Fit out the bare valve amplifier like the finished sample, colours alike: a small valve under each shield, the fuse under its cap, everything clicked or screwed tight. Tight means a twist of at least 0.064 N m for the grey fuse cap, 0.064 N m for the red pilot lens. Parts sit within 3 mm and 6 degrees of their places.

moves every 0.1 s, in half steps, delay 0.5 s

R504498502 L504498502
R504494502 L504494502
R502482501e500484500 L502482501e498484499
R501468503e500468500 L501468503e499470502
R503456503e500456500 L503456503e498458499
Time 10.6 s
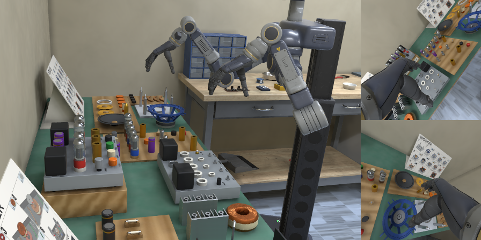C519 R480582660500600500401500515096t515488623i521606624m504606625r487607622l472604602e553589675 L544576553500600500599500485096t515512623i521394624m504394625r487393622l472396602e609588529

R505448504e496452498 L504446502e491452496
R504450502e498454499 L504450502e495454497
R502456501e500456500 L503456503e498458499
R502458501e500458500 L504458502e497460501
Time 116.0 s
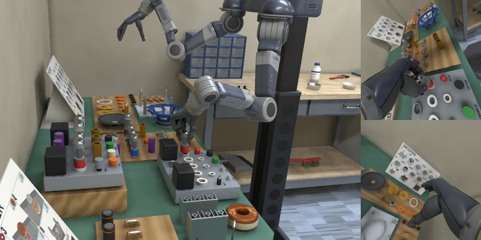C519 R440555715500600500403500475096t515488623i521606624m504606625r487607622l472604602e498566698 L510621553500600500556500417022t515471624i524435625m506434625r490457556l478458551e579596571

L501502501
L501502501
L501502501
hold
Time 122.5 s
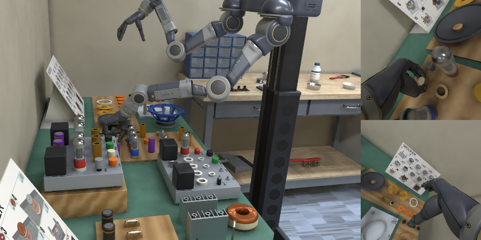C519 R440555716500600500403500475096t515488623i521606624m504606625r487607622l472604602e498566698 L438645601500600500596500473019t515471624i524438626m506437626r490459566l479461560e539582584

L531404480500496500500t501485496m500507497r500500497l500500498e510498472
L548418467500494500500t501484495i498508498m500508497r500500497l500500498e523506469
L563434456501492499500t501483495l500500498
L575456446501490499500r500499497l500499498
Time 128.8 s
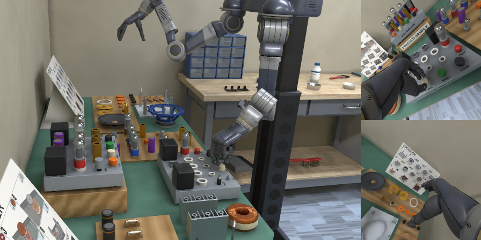C519 R440555715500600500403500475096t515488623i521606624m504606625r487607622l472604602e498566698 L540629526500600500597500525015t515468625i524438625m506438625r490460566l479461559e588603598

Li500503500m500503500
L503504500t500493498i499504499m500504499l500499500
L501512501t501486495i498508497m500507497r500500497l501499498
L503518503t502480491i497511495m499510495
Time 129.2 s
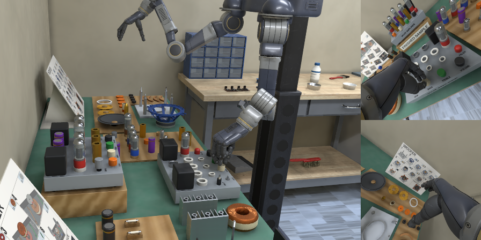C519 R440555715500600500403500475096t515488623i521606624m504606625r487607622l472604602e498566698 L540629526500600500597500525003t515462625i524445626m506444625r490460566l479461559e588603598

L504526504501500499500t502479491i497511495m499509495r500500497l501500497
L504534504r500500497
L505542506r500500497l500500498
L505546506r500500497l500500498
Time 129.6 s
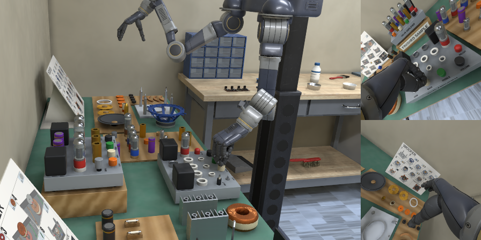C519 R440555715500600500403500475096t515488623i521606624m504606625r487607622l472604602e498566698 L540629526500600500597500525000t515458624i524449626m506449625r490460566l478461559e588603598

Lr500500497l500499498
L506536503l500499498
L504516502
L503498500t502484493i497507497m500506496
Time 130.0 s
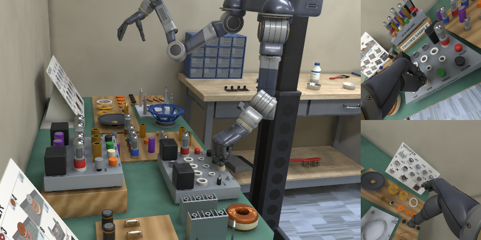C519 R440556716500600500403500475096t515488623i521606624m504606625r487607622l472604602e498566698 L540630526499600498597502525000t515456624i524450625m506451624r490460562l479461556e588603599

L504482502t501497498i499499499m500498499r500500502l500500502
L504476502t500510500i501490500m500489500r500500504l500501503
Lt500515501i501487500m500487501
Li500489500
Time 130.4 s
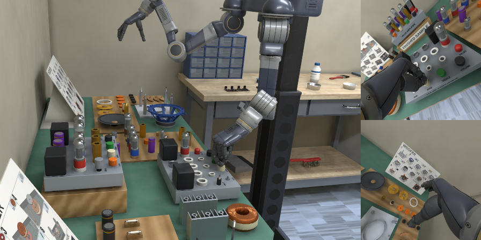C519 R440556716500600500403500475096t515488623i521606624m504606625r487607622l472604602e498566698 L540630526499600498597501525000t515455623i524450625m506450624r490460559l479460553e588603599

Lr500500502l500500502
Lm500498500
Lr500500502
Lr500500502l500500502
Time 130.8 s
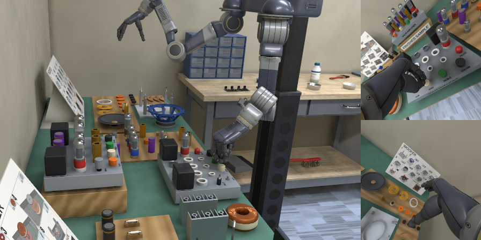C519 R440555715500600500403500475096t515488623i521606624m504606625r487607622l472604602e497566698 L540627526500600500597500525000t515459623i524445625m506444624r491460561l478460555e588603597

hold
L501500501r499500502
Ll501500501
Lr500500501
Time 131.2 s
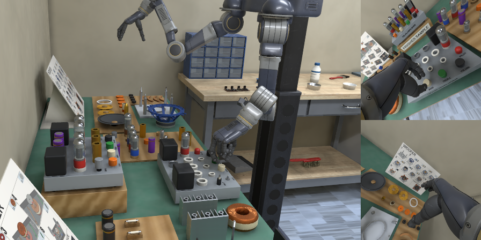C519 R440555715500600500403500475096t515488623i521606624m504606625r487607622l472604602e498566698 L540627526500600500597500525019t515470624i524436625m507436625r491460563l478461557e588603597

hold
L501496501
L500478503
L498454507e505498482
L486434518500498500500
L474426531500496500500t500505500i500495500m500495500
L458438549500496500500t500506500i500494500m500494500
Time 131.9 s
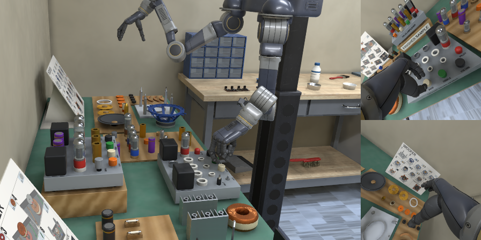C519 R440555715500600500403500475096t515488623i521606624m504606625r487607622l472604602e498566698 L540627526500600500597500525020t515470624i524436625m507436625r490460566l479461560e588603597

L446454563500494500500
L440474574501494501500
L437488576501492501500
L436496575500492500500
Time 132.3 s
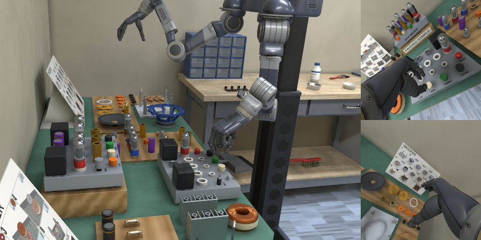C519 R440555715500600500403500475096t515488623i521606624m504606625r487607622l472604602e498566698 L539620528500600500597500525020t515470624i524436625m507436625r490460566l479461560e589602595

L437498573500494500500
L437500573501494501500
L438504575501492501500
L441512569500492500500
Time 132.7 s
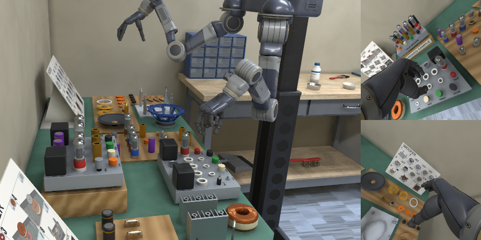C519 R440555715500600500403500475096t515488623i521606624m504606625r487607622l472604602e498566698 L527608541500600500596500529031t515476624i524430625m507430625r490460566l479461560e588602596

L446520563499494501500
L458528552500496503500
L470534538501496501500
L477540529
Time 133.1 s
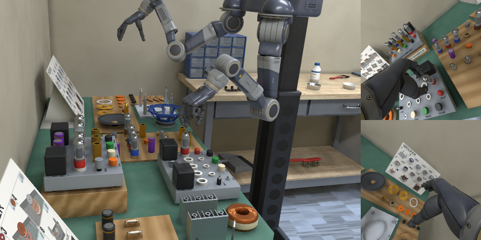C519 R440555715500600500403500475096t515488623i521606624m504606625r487607622l472604602e498566698 L513607558500600500594500535031t515476624i524430625m507430625r490460566l479461560e589603598

L482546522500498500500
L488552516
L492554512
L497548508
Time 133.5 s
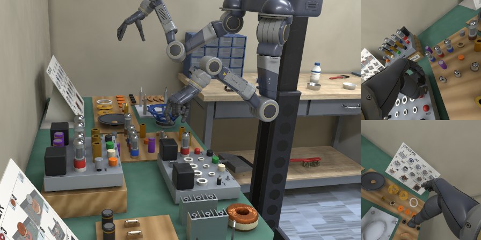C519 R440555715500600500403500475096t515488623i521606624m504606625r487607622l472604602e498566698 L500612572500600500592500539031t515476624i524430625m507430625r490460566l479461560e588603597

L500538503
L501520499
L501506499
hold
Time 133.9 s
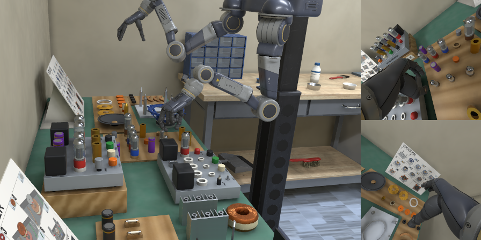C519 R440555715500600500403500475096t515488623i521606624m504606625r487607622l472604602e498566698 L496622577501600500591500541031t515476624i524430625m507430625r490460566l479461560e590603599

L503498500
hold
L503498500500498500500
hold
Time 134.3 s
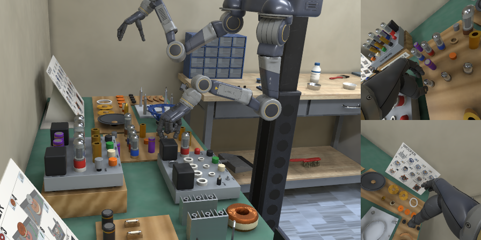C519 R440555716500600500403500475096t515488623i521606624m504606625r487607622l472604602e498566698 L495630578500600500591500541031t515476624i524430625m507430625r490460566l479461560e592603602

hold
hold
hold
hold
L501510499
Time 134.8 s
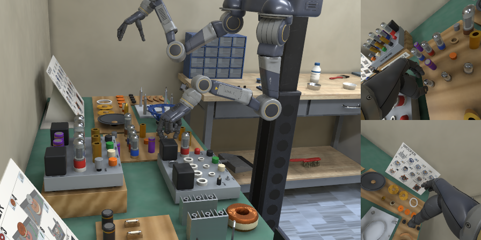C519 R440555716500600500403500475096t515488623i521606624m504606625r487607622l472604602e498566698 L495630578500600500591500541031t515476624i524430625m507430625r490460566l479461560e592603602

L501520499
L501530499
L501536499t500496500i500503500m500504500
L503538500t500495500i500504500m500505500
L503532500t500495500m500505500
L504518499t500496500i500504500m500505500
Lt500496500i500504500m500505500
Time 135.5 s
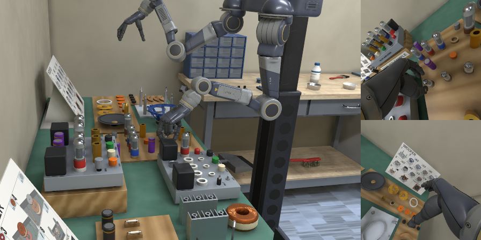C519 R440555716500600500403500475096t515488623i521606624m504606625r487607622l472604602e498566698 L495632578500600500591500541031t515476624i524430625m507430625r490460566l479461560e593603603

L501500499t500496500i500504500m500505500
Lt499496500i500504500m500505500
Lt499501500i500504500m499500500
Li500504500m500499500
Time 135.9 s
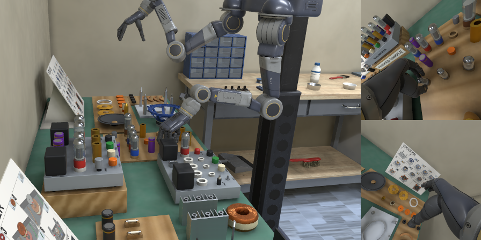C519 R440555716500600500403500475096t515488623i521606624m504606625r487607622l472604602e498566698 L495640578500600500591500541023t515472624i524433625m507434625r490460566l479461560e594602605

L503496500t500492498i499502499m500504498r500500499
L503484500t502479493i499506497m500510496r500500497l500500497
L503468500t503479493
L503446500t503479493i498509497m499511496r500500497
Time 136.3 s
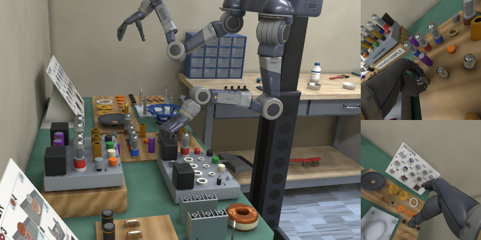C519 R440555716500600500403500475096t515488623i521606624m504606625r487607622l472604602e498566698 L495641578500600500591500541015t516469625i524438625m507439626r490460566l479461560e594602605

L501428499t502479493i498510497m499512495r500500497l501500498
L503412494t502480493r500500497l501499498
L508404490r500500497l501499498
L517408474t502478491i498511496r500500497l500500498e468498453
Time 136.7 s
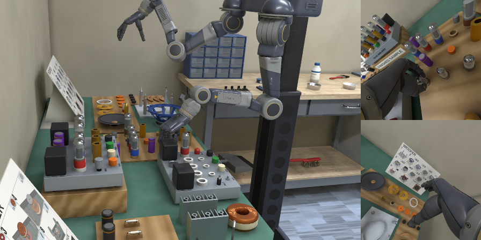C519 R440555715500600500403500475096t515488623i521606624m504606625r487607622l472604602e498566698 L495640578500600500591500541013t515467624i524439625m507440625r490460565l479461559e594602605

L527416459t502475490i498512496m499513494l500500498e473496452
L538434441t503473488i497514495m499515493r500499497l500500498
L546454429t503472487m500515492l500499498
L551476419i497515494
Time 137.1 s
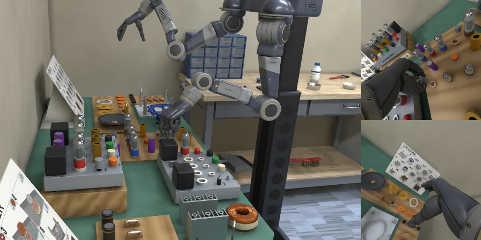C519 R440555716500600500403500475096t515488623i521606624m504606625r487607622l472604602e498566698 L495625577500600500591500541011t516466624i524439625m506440625r490460561l479460556e591603600

L552490415t501477491i498513495m500512494r499499499l500499499
L555498415t501475490i497514495m499514493l500499499
L555502415t501472488i496515494m499515492r499498499
L554504413
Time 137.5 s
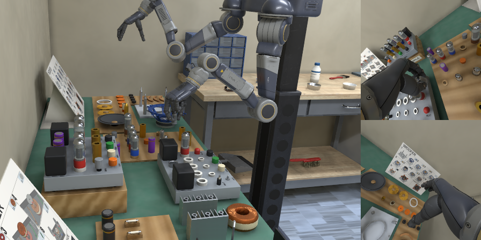C519 R440556715500600500403500475096t515488623i521606624m504606625r487607622l472604602e498566698 L500607569500600500591500541010t516465624i524439625m505441625r491460558l479460553e585602592

L552506415i497515494
L552512420
L547520427
L538526441
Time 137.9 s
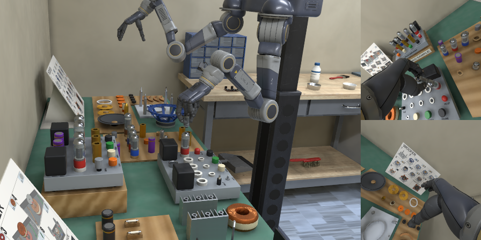C519 R440555715500600500403500475096t515488623i521606624m504606625r487607622l472604602e498566698 L512603550500600500591500541010t516465624i525439625m506441625r490459557l478458552e586602590

L529532455
L523540466
L521544473
L515550481
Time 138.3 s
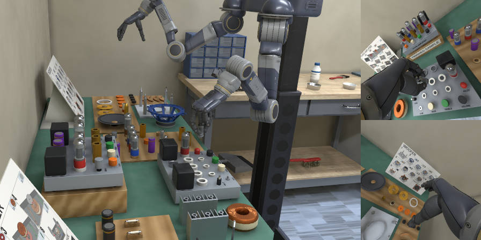C519 R440555715500600500403500475096t515488623i521606624m504606625r487607622l472604602e498566698 L523605532500600500591500541011t516466624i524439625m507440625r490458556l478458551e586601586

L510552488
L507548493
L504538499
L503520500
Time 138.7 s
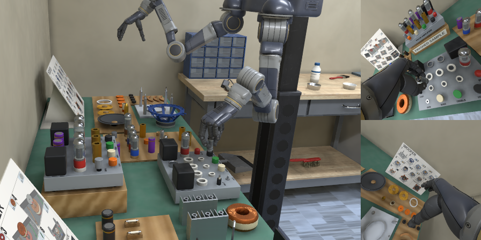C519 R440555715500600500403500475096t515488623i521606624m504606625r487607622l472604602e498566698 L530613520500600500591500541011t516466624i524439625m507440625r490458556l478458551e587601585

hold
L501500501
hold
hold
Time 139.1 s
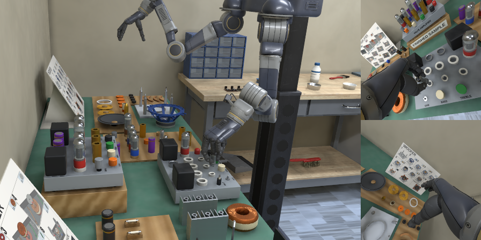C519 R440555715500600500403500475096t515488623i521606624m504606625r487607622l472604602e498566698 L532624517500600500591499541011t516466624i524439625m507440625r490458556l478458551e588602589

hold
hold
L501496501
hold
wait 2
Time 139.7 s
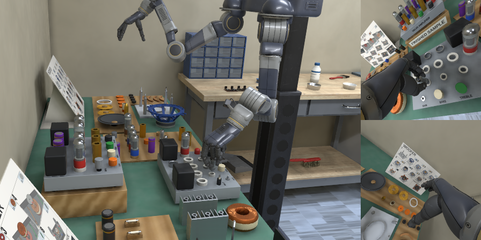C519 R440555715500600500403500475096t515488623i521606624m504606625r487607622l472604602e498566698 L532627517500600500591500541011t516466624i524439625m507440625r490458556l478458551e588602590

Lt503472488m498516491
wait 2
L504502502493500504500
L504506502486500505500
L504512502490500504500
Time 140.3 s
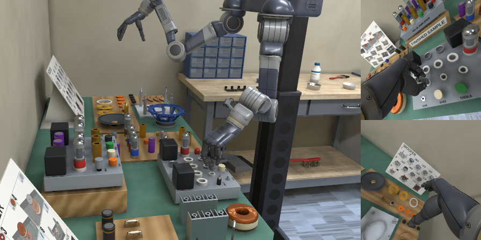C519 R440555715500600500403500475096t515488623i521606624m504606625r487607622l472604602e498566698 L532626517500600500591500541011t516466624i524439625m507440625r490458556l478458551e588602590

L504516502
L501520501
L501522501
L503528503
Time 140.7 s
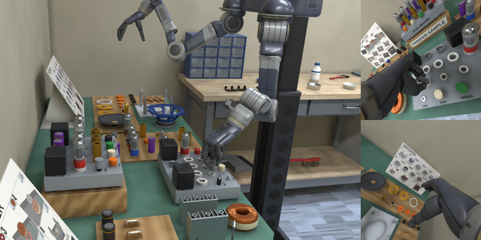C519 R440555715500600500403500475096t515488623i521606624m504606625r487607622l472604602e498566698 L532627517499600497591503541011t516466624i524439625m507440625r490458556l478458551e588602591

L503532503
L503526503
L503524503t503471487i497514495m499514493
L503516503
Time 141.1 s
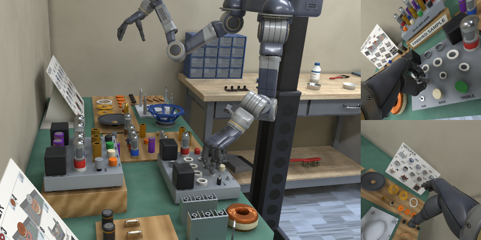C519 R440555716500600500403500475096t515488623i521606624m504606625r487607622l472604602e498566698 L532630517497600493591505541011t516466624i524439625m506441625r490458556l478458551e588602595

L501508501
L503506500
hold
hold
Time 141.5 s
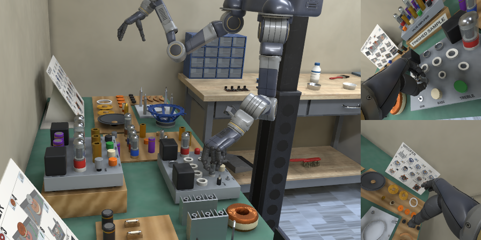C519 R440556716500600500403500475096t515488623i521606624m504606625r487607622l472604602e498566698 L532631517497600492591506541010t516465624i524439625m506441625r490458556l478458551e588602596

L503502500501502499500t502478491i498511496m500511495
L503500500501504499500t501492498i499504499m500504499
L501500501500502500500t500501500i500499500m500499500
L501496501500498500500t500502500i500498500m500498500
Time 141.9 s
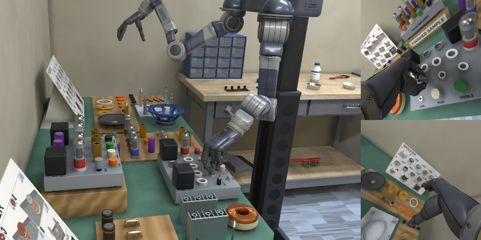C519 R440556715500600500403500475096t515488623i521606624m504606625r487607622l472604602e498566698 L532631517497600493591505541010t515465624i524439625m506440625r490458556l478458551e588603596

L500476503t500503500i500497500m500497500
L498448507t500504500i500497500m500496500
L492424518t500507500i500495500m500494499r500500503l501502502e504498478
L483414535500502500500t500505500i500498500m500496500r500501503l501502503
L473424557501504499500t500506500i500496500m500495500r500502507l501502506
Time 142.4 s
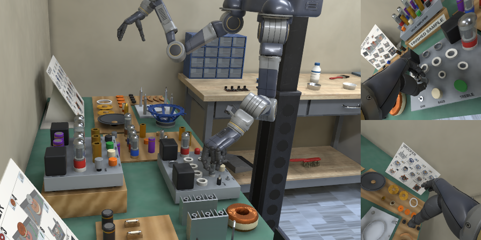C519 R440555715500600500403500475096t515488623i521606624m504606625r487607622l472604602e498566698 L532631517498600493592505540013t516466624i524438625m506440625r490458556l478458551e588602595

L462444575503504500500t500503500
L455466584503506500500r500500504l500501503
L453484591504506499500r500500502l500500502
L452496595504506499500r500500502l500500502
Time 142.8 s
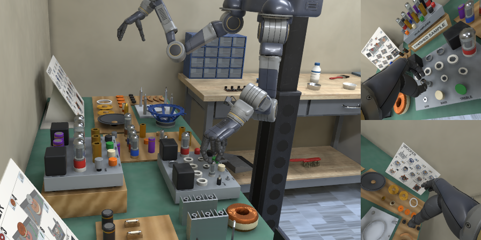C519 R440555715500600500403500475096t515488623i521606624m504606625r487607622l472604602e498566698 L531621519498600493591505541022t515471624i524434625m506435625r490458557l478459551e588602593

L450500594501506499500
L452502593501506499500r500500502
L452502593503506500500
L450502594503508500500
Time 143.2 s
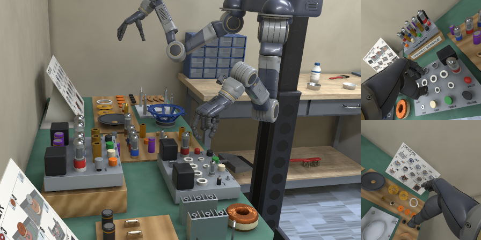C519 R440555715500600500403500475096t515488623i521606624m504606625r487607622l472604602e498566698 L523608534498600494593504538031t515476624i524430625m506430625r490459563l479461557e588602593

L452502593503508500500
L452508590503506500500
L455514587503506500500
L464522573503504500500
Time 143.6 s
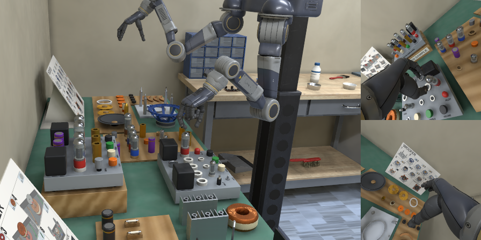C519 R440555715500600500403500475096t515488623i521606624m504606625r487607622l472604602e498566698 L512608555499600496594502534032t515476624i524430625m506430625r490459565l479461559e589603598

L472528555503504500500
L478536544
L483544535
L489552526500502500500
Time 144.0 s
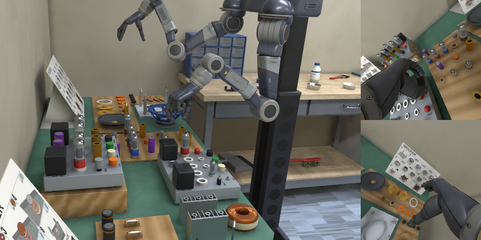C519 R440555715500600500403500475096t515488623i521606624m504606625r487607622l472604602e498566698 L501609576500600498596501529032t515476624i524430625m506430625r490459566l479461559e588603596

L492556518
L498552510
L501542504501500501500
L501522501
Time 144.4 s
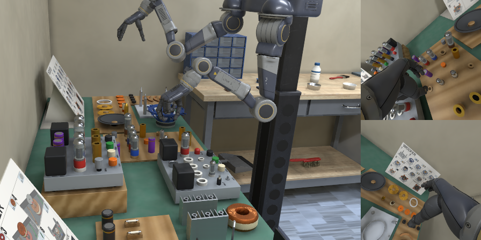C519 R440555716500600500403500475096t515488623i521606624m504606625r487607622l472604602e498566698 L493615589500600500597500526032t515476624i524430625m506430625r490459566l479461559e586603595

L501506499
hold
hold
hold
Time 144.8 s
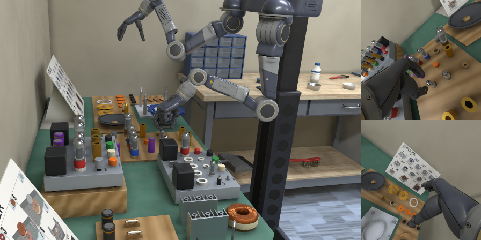C519 R440555716500600500403500475096t515488623i521606624m504606625r487607622l472604602e498566698 L491627594500600500597500525032t515476624i524430625m506430625r490459566l479461559e590603599

hold
hold
L503498497
hold
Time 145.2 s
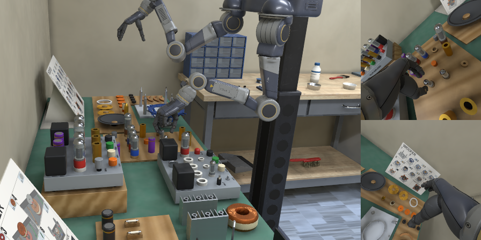C519 R440555716500600500403500475096t515488623i521606624m504606625r487607622l472604602e498566698 L491630594500600500597500525032t515476624i524430625m506430625r490459566l479461559e591603600

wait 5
L503508500
L503520500
L501530499
L501536499t500497500i500504500m500504500
L503538500t500496500i500505500
L503534500i500505500m501505500
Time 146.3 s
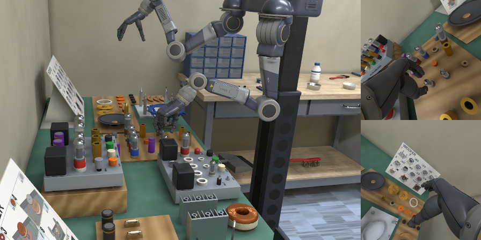C519 R440555716500600500403500475096t515488623i521606624m504606625r487607622l472604602e498566698 L491630594500600500597500525032t515476624i524430625m506430625r490459566l479461559e591603600

L501518499t500497500i500505500m501505500
L501504499t500497500i500505500m500505500
Lt500497500i500505500m500505500
Lt500497500i500505500m500505500
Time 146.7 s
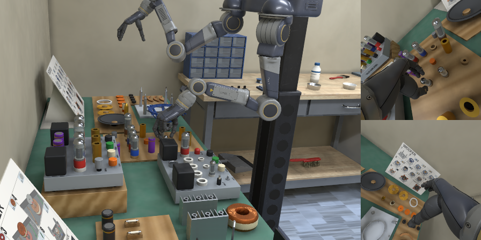C519 R440555716500600500403500475096t515488623i521606624m504606625r487607622l472604602e498566698 L491636594500600500597500525030t515476624i524430625m506430625r490459566l479461559e593603602

Lt500497500i500505500m500505500
Lt499500500i500501500m500501500
L503496500t501489497i499505498m499505497r500500498l500500499
L503484500t502477492i498510496m499510495r500500497l501500497
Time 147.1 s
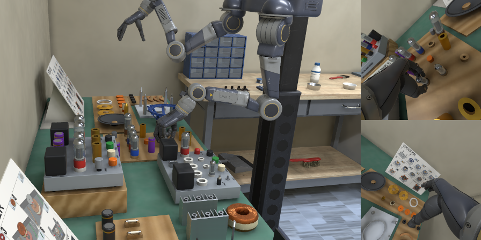C519 R440555716500600500403500475096t515488623i521606624m504606625r487607622l472604602e498566698 L491641594500600500597500525020t515472624i524437625m507437625r490459566l479461559e594603603

L503466500t503470487i497514494m499514493
L503444500t503472488r500500497l501499497
L501426499t503472488i497515494m499515493r500500497
L505412493t503473489l500500498
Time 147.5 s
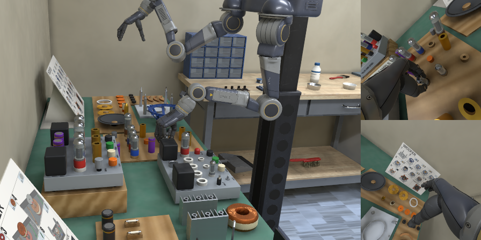C519 R440555716500600500403500475096t515488623i521606624m504606625r487607622l472604602e498566698 L491641594500600500597500525015t515471625i524441626m507441626r490459566l479461559e594603603

L512406484r500500497l500500498e464498454
L521410467e468496456
L532420449r500499497l500499498
L541438435
